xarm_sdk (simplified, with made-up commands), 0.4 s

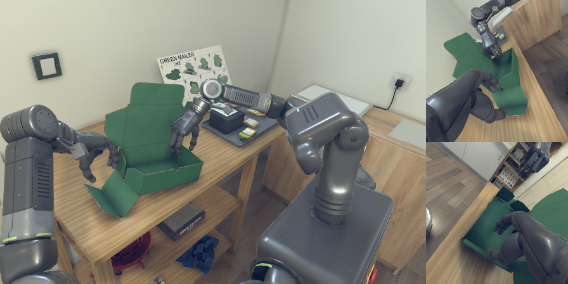R 549 -104 962, 1 6 -100, 7 100 6, 42, tips 15 18 124, 23 75 126, 6 75 125, -10 41 67, -21 39 60. L 545 193 1046, 2 -10 -99, -18 98 -11, 47, tips 15 -16 125, 24 -78 126, 6 -78 125, -10 -40 66, -21 -39 59. Base. Camera 10 451 1531, 50 -66 -56, -75 -65 9
right.set_servo_cartesian([549.1, -104.5, 961.5, 176.7, 0.3, 176.0])
right.set_gripper_position(373)
right.move_thumb(15.1, 18.2, 124.4)
right.move_index(23.4, 75.2, 125.5)
right.move_middle(6.4, 75.4, 125.3)
right.move_ring(-9.7, 40.6, 66.7)
right.move_little(-20.9, 38.6, 59.7)
left.set_servo_cartesian([545.5, 193.1, 1046.1, -173.9, 0.3, -169.7])
left.set_gripper_position(417)
left.move_thumb(15.1, -15.8, 124.6)
left.move_index(23.9, -78.0, 125.8)
left.move_middle(6.5, -77.7, 125.4)
left.move_ring(-10.1, -40.3, 66.4)
left.move_little(-21.1, -38.9, 59.2)
base.move(0.0, 0.0, 0.0)

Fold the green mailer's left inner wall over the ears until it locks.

right.set_servo_cartesian([551.6, -51.7, 951.5, 178.9, 2.1, 171.8])
right.set_gripper_position(375)
right.move_thumb(15.1, 18.3, 124.4)
right.move_index(23.4, 75.6, 125.4)
right.move_middle(6.5, 75.9, 125.3)
right.move_ring(-9.8, 40.6, 66.4)
right.move_little(-20.7, 38.6, 59.8)
left.set_servo_cartesian([545.7, 193.6, 1045.1, -173.9, 0.3, -169.7])
left.set_gripper_position(414)
left.move_thumb(15.1, -16.0, 124.6)
left.move_index(23.9, -78.4, 125.8)
left.move_middle(6.5, -78.1, 125.5)
left.move_ring(-9.4, -40.2, 66.9)
left.move_little(-20.9, -38.9, 59.2)
